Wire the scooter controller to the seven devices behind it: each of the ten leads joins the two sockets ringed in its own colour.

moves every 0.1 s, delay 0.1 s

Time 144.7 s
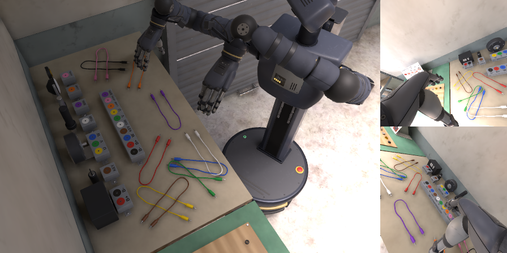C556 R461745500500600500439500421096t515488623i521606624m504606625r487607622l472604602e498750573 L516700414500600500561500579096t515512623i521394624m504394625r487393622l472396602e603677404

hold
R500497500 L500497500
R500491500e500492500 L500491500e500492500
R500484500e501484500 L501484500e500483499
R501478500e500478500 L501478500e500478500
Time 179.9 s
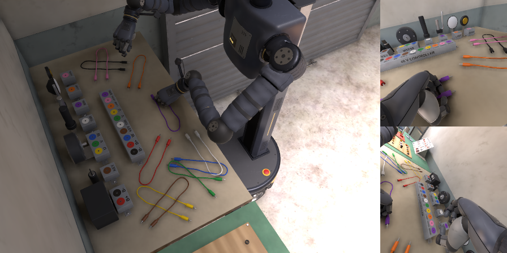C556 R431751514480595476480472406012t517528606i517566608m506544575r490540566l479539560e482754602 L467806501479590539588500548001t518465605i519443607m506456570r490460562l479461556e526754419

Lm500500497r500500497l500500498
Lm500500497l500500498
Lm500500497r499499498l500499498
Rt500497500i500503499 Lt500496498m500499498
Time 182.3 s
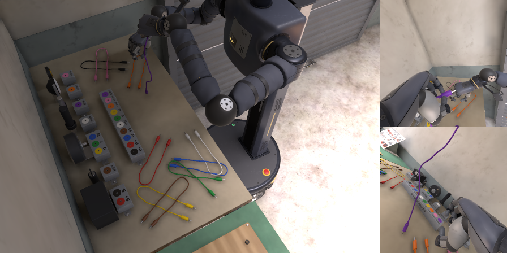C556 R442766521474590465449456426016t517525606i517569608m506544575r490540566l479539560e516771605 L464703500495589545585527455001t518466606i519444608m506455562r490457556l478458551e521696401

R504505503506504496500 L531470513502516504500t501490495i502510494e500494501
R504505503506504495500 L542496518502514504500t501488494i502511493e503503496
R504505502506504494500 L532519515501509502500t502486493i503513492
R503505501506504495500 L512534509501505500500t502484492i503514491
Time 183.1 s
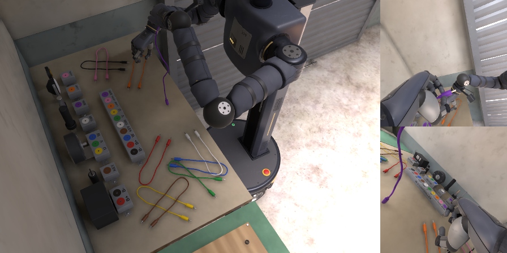C556 R445772524485598484435478427016t517525606i517569608m506544575r490540566l479539560e509770604 L472707507502587549569534436001t518465606i519444608m506455562r490457555l478458551e519707402

R504505503506503495500 L467516498t501491495
R504505502506503494500 L466514498t502489494i501511493
R503505502506503494500 L464514497t502487493i501513492
R502505502505502495500 L465513498t502485492i501514491r500500501e490506515
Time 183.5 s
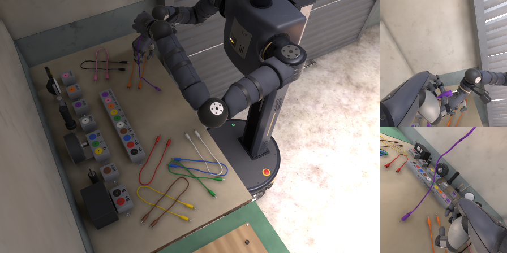C556 R447774526493600493431490429016t517525606i517569608m506544575r490540566l479539560e505769603 L457714507502587549569534436001t518465606i521444608m506455562r490456555l478458551e515712408

R502504502504502496500 L470511498t502484490i501516489e491501513
R503503502503502497500 L475508499t502482490e493501511
R503501501502501497500 L482505499e494503510
R501501500502500498500 L489502499t502484491i503515490
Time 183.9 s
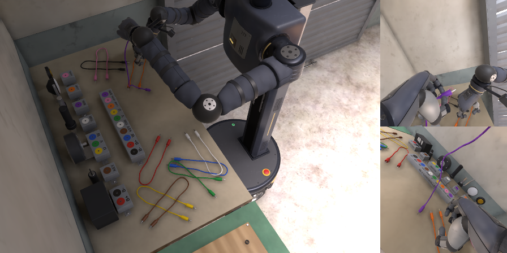C556 R448776527499600499428498431016t517525606i517569608m506544575r490540566l479539560e502769603 L444719506502587549569534436001t518465606i519444608m506455562r490456556l478458551e511713414

R501501500 L495501499t501489494i502511493r499500499
Lt501492496i501508495
hold
hold
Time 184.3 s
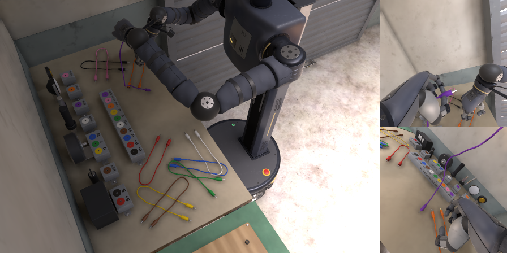C556 R449776527500600500428500430016t517525606i517569608m506544575r490540566l479539560e502768603 L442719506502587549569534436001t518465606i519444608m506455562r489456555l478458551e511714414

hold
hold
hold
hold
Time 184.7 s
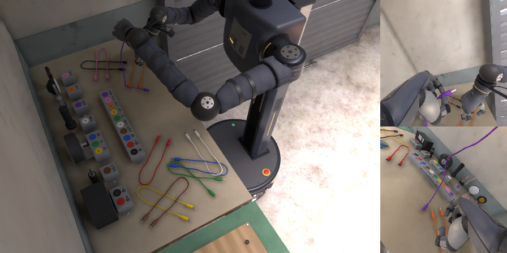C556 R449776527500600500428500430016t517525606i517569608m506544575r490540566l479539560e502768603 L442719506502587549569534436001t519465606i518444608m506455562r489456555l478458550e511713414

hold
hold
hold
R500500498498497498500
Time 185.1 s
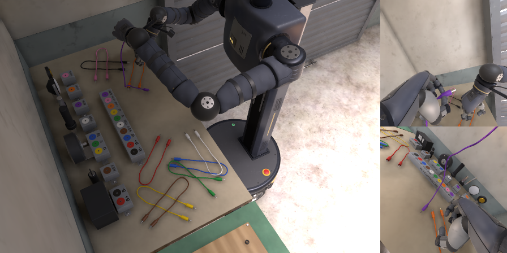C556 R449776527500600500428500430016t517525606i517569608m506544575r490540566l479539560e502768603 L442719506502587549569534437001t519465606i518444608m506455562r489456555l478458550e511713414

R501500495496493496500
R502501493495488494500
R502501490494483493500
R502502489494478492500
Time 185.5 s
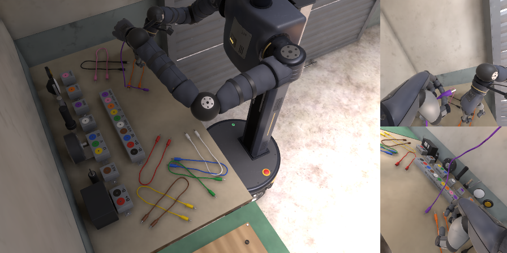C556 R450776524508600495439500421016t517525606i517569608m506544575r490540566l479539560e500767602 L442719506501587549569534437001t519465606i519444608m506455562r489456555l478458550e511713414

R503502488495475492500
R502502488497474495500
R502503489499473498500
R503503489500473502500e481498484
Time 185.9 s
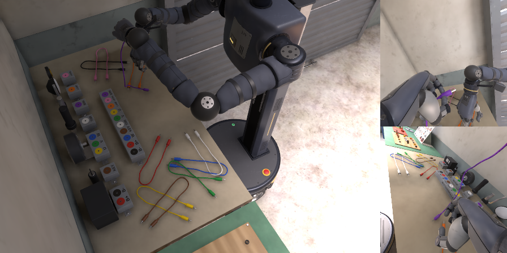C556 R451777519519598495473500404016t517525606i517569608m506544575r490540566l479539560e491765599 L442719506501587549569534437001t519465606i519444608m506455562r489456555l478458550e511713414

R503503489501474506500
R503504490500475509500
R503505491499476512500
R502505492497477514500
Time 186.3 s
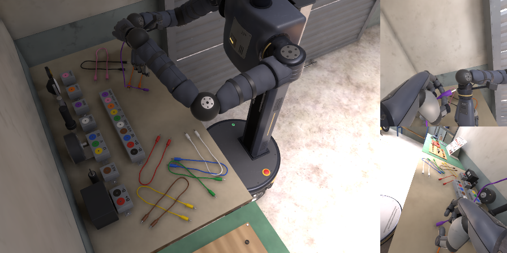C556 R452779515510600501513500401016t517525606i517569608m506544575r490540566l479539560e485764593 L442719505501587549569534437001t519465606i519444608m506455562r489456555l478458550e511713414

R501505493495478516500
R501507494493480517500
R501508496492481517500
R500508497491482518500
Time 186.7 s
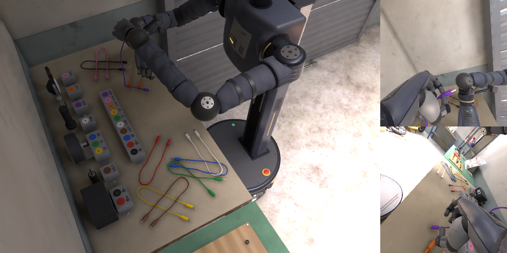C556 R452782511486599492545499411016t517525606i517569608m506544575r490540566l479539560e487764595 L442719506502587549569534437001t519465606i519444608m506455562r489456555l478458550e511713414

R499510497489483517500
R496519496491488512500
R493527494495493507500e512510496
R492528493
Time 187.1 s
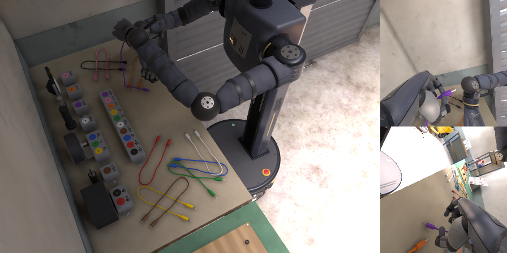C556 R450787509469592475562500422016t517525606i517569608m506544575r490540566l479539560e491766597 L442719506501587549569534436001t519465606i519444608m506455562r489456555l478458550e511713414

R492526493
R494521495
R496516496
R497511497
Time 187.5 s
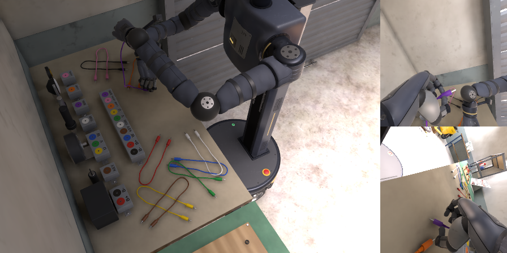C556 R447798506468591473564500423016t517525606i517569608m506544575r490540566l479539560e494770594 L442719505502587549569534437001t519465606i519444608m506455562r489456555l478458550e511713414

R498507498
R499503499
hold
hold
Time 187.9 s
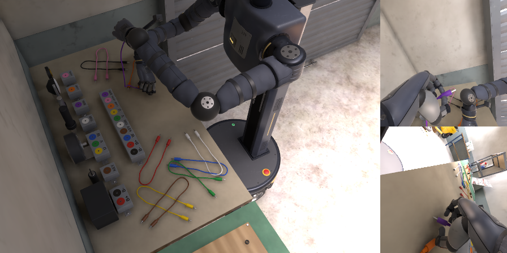C556 R446802506468591473564500423016t517525606i517569608m506544575r490540566l479539560e494770592 L442719506502587549569534437001t519465606i519444608m506455562r489456555l478458550e511713414

Rt500504500i500496500
Rt500505500i500495500
Ri500495500
Ri501495500
Ri501495500
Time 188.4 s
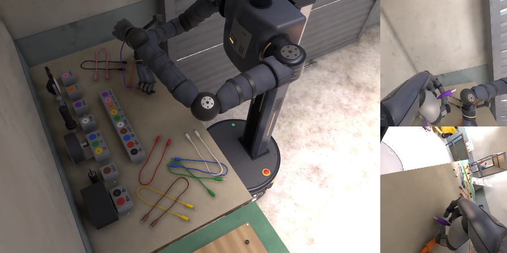C556 R446802506468591473564500423009t517530606i518564608m506544575r490540566l479539560e494770592 L442719506502587549569534437001t519465606i519444608m506455562r489456555l478458550e511713414

Rt501502500i501495500
Rt500503500i500495500
Rt500504500i500495500
Rt500502500i500497500
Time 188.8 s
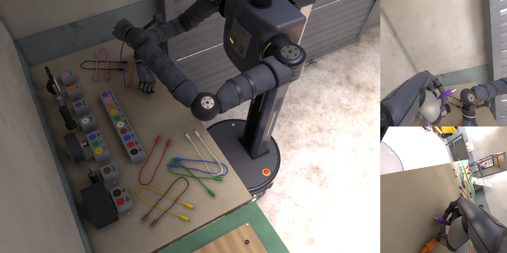C556 R446802506468591473564500423004t517532607i518558608m506544575r490540566l479539560e494770592 L442719506502587549569534437001t519465606i519444608m506455562r489456555l478458550e511713414

Rt501502499i501497498m500500499r500500499
Rt501505497i502494496m500500497r500500497l500500498
Rt501508495i502492494
Rt500507496m500500497r500500497l501500497
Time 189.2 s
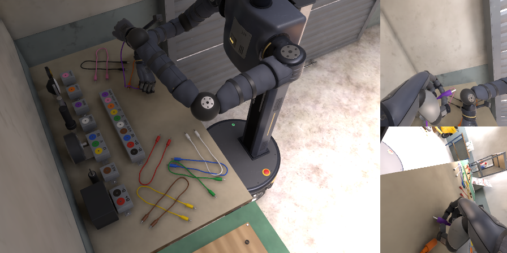C556 R446802506468591473564500423002t518534606i519557608m506544573r490540565l479539558e494770592 L442719506502587549569534437001t519465606i519444608m506455562r489456555l478458550e511713414

Rt501508497i501491496m500500497r500500497
Rm500500497r500500497l501501497
Rm500500497r500500497
Ri501491495m500500497r500500497l500500498
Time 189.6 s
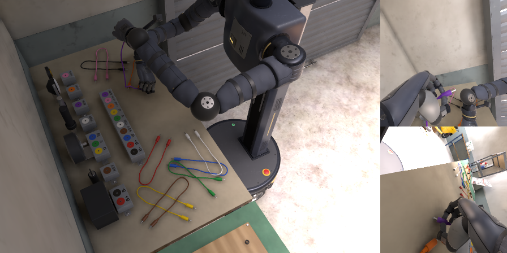C556 R446802506468591473564500423001t518534606i519556608m506544569r490540561l479540555e494770592 L442719506502587549569534437001t519465606i519444608m506455562r489456555l478458550e511713414

R500499500t501508496m500500497r500500497l500500498 L499501500
R499495501 L495505499
R497489502m500500497r500501498l500501498 L490510498499500501500
R495481504499500501500 L481518496493500504500t500492496
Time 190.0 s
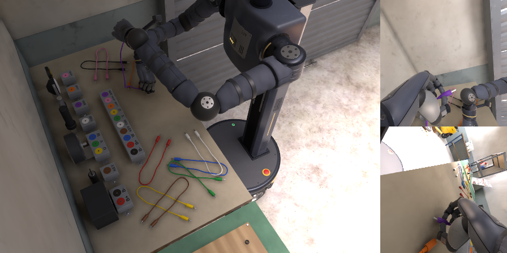C556 R445800506468591473564500423001t518534606i519556608m506544566r491540558l479540553e493770593 L441721505501587549569534436001t519465606i519444608m506455562r489456555l478458550e511715415

R493473506497500503500 L474525495486500508500
R490465508496501505500m500501499r499501499l500501499 L473527496481501512500t500491496i502509495
R488459510494501507500 L475526496478501515500t500489495i502511494
R485459512493501509500e498492510 L478523496478502517500t501487493i503512492
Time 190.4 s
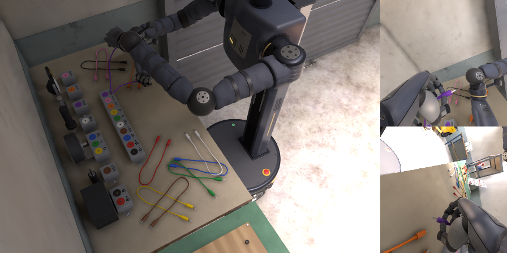C556 R441787509462587469564500423001t518534606i519556608m506544563r490541557l478541551e490766597 L429732502489596527564528428001t518465606i519444608m506455562r489456555l478458550e507712422

R482462515492501509500r500502499e500493509 L479521497478503518500t502486492i503514491
R477468519492501510500e501493510 L480521497479503518500t502484491i503515490e496490510
R471475522492501511500e501496506 L481520497480503519500t502482490i504517488e497489507
R467483525491501511500e504498507 L482521497481504519500t502484492i503515490e498495506
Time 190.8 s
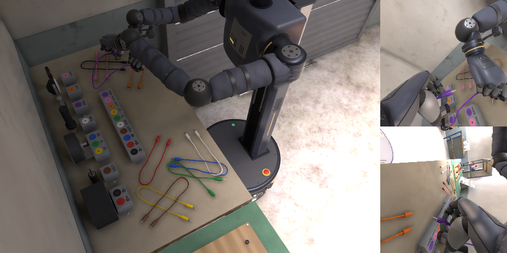C556 R431771516450576460562500422001t518534606i519556608m506545563r490543556l478542551e491763601 L419742500464593497554518418001t518465606i519444608m506455562r489456555l478458550e505708426

R465490526491501512500e503498505 L483522498482505520500t501487494i502513492e498503506
R464498528491502512500e506503502 L483523497483506521500t501491496i502510495
R464503528491502511500e505506497 L484525497484507521500t501492496i501509495
R464507527492501511500 L485527497484507521500t501492496e501531505
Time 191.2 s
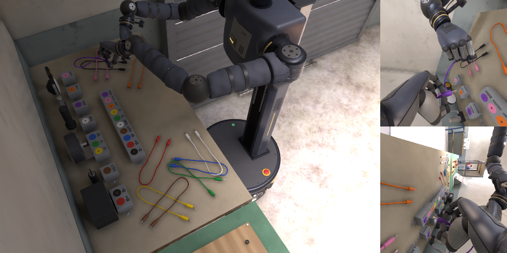C556 R417767526438562452561499421001t518534606i519556608m506545563r490543556l478542551e493763602 L411750498439577479544510411001t518465606i520444608m506455562r489456555l478458550e504709428

R464509527493501511500 L485530497485507521500i501508495
R466513525494502510500 L487535497487507522500t501491496i502509495
R471517522494501509500 L490539497488507521500
R481520515495501507500 L493538498492505513500t502489494i502511493
